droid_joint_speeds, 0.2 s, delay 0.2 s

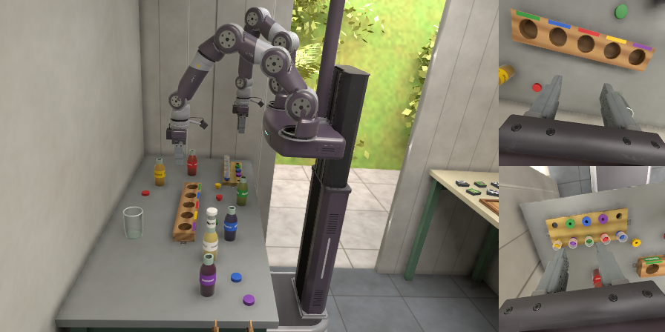R joints 35 5 42 131 -2 3 -36, 221 -302 232, -1 1 -100, -4 100 1, 43. L joints -13 39 18 92 0 31 17, 468 92 227, 0 0 -100, -5 100 0, 58. Torso joints 825. Base. Camera 334 1348 744, -9 -92 -39, -99 7 8

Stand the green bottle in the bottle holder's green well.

[0.10, 0.73, -0.03, -0.22, 0.28, -0.47, -1.04, 0.54, -0.18, -0.19, 0.17, 0.35, -0.01, -0.33, 0.91, 0.51, -0.009, 0.000, 0.000, 0.00]
